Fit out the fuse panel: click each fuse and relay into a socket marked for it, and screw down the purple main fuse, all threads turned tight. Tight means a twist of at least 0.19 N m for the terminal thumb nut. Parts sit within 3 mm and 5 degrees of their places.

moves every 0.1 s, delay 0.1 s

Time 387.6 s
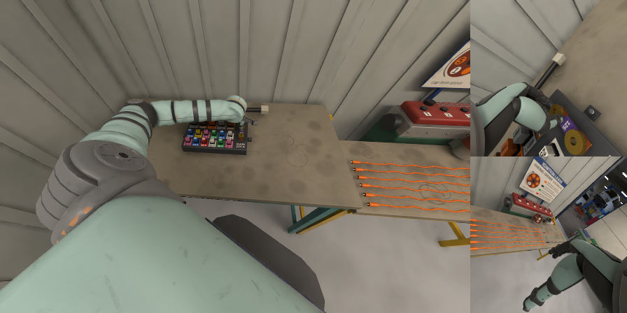C556 R648549237500600500586500550081t513490603i518589604m503590605e592498160 L505631383499600500485500401013t520475604i517444605m503453603e431575338

L504500500500505499500
L504499499500506500500t493461477
L505500500500506500500
hold
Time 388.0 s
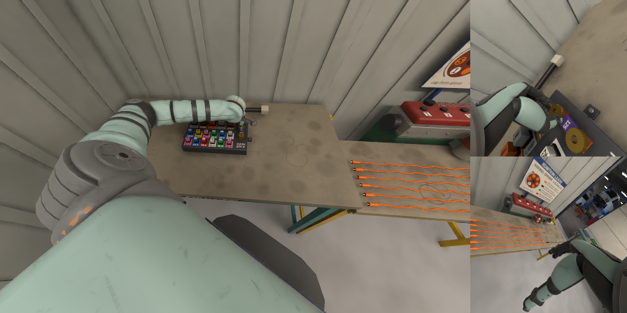C556 R648549237500600500586500550081t513490603i518589604m503590605e592498161 L506631383499600501480500402014t519475604i517444605m504453603e431575338

Lt493460476
hold
hold
L505500496t507494498i500515494m500502499
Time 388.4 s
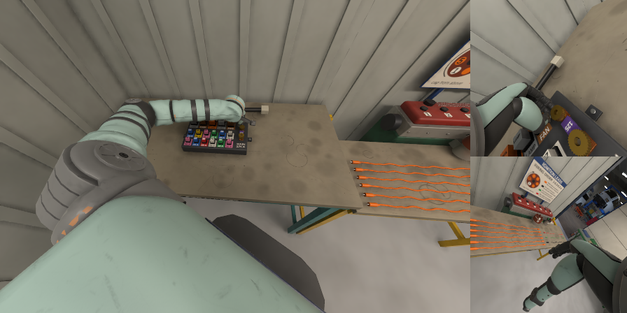C556 R648549237500600500586500550081t513490603i518589604m503590605e592498160 L506631384500600501478501402000t505452594i517450604m505449604e431574337

L503497491t505526513i500492502m499504498
Lt504531515i500489503m499502499
Li499491502m499501499
Lt504525509i499494500m500500498
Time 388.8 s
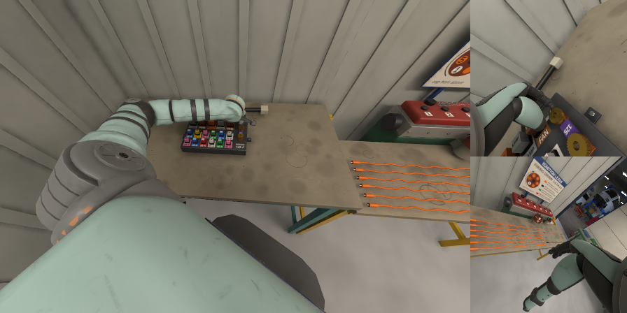C556 R648549236500600500587500550081t513490603i518589604m503590605e591498159 L506630383500600501477501403000t511455596i517445605m504449604e430574337

Lt505520506i500496500m500500499
Lt504528505i500492499m501492499
Lt503537505i501488500m500482501
Lt503546503i501485500m500479502
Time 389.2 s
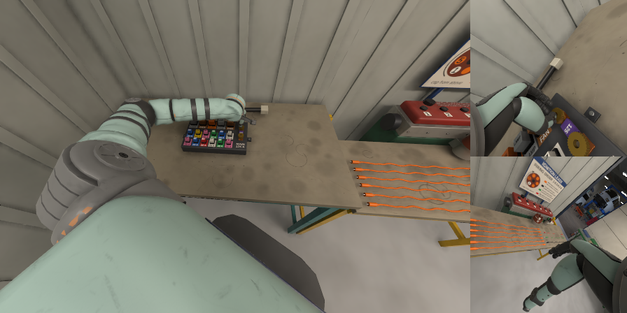C556 R648549237500600500586500550081t513490603i518589604m503590605e592498160 L506630384500600501477501403013t513466599i517437605m504444604e430574338

Lt503552500i501488500m500484501
Lt503555496i500494500
Lt501554492i500499500
Lt501522494
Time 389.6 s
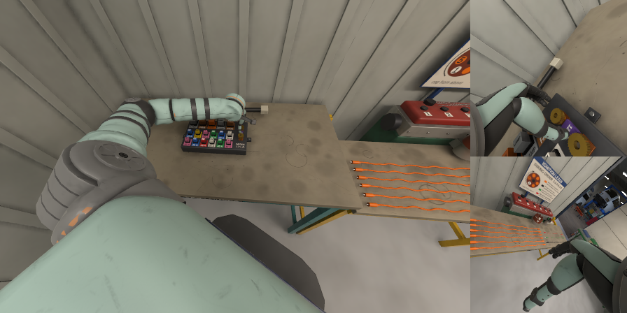C556 R648549237500600500586500550081t513490603i518589604m503590605e591498160 L506630384500600501477501403060t515497606i518424605m504425605e430574338

Lt500520494
Lt500518493
Lt502517493
Lt502516494
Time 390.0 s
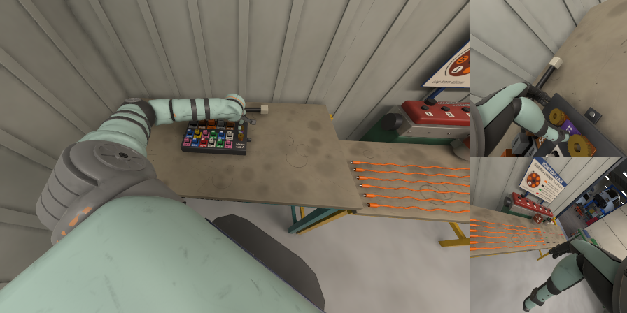C556 R648549236500600500586500550081t513490603i518589604m503590605e591498159 L506631383500600500477500403061t515497605i518424606m504424605e430574337

Lt502515495
Lt500514496
Lt500512497
Lt501513497
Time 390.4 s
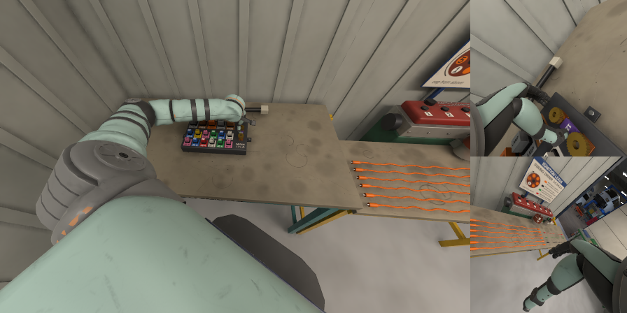C556 R648549236500600500586500550081t513490603i518589604m503590605e591498159 L506631383500600500477500403059t515495603i518424606m504424605e430574337

Lt499514497
L500493495t500514497
L500482496t498514497
L500470494t501515498e497483505
L499462491500499500500t501505500
